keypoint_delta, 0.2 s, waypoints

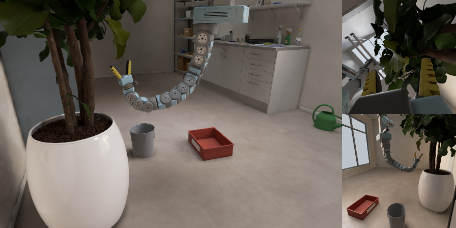R -314 199 1393, -20 -98 -8, -75 20 -63, 91. Base. Camera 1150, 0 36 93, 100 1 0

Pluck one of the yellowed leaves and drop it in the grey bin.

R495473501497507488528489515 B500500500
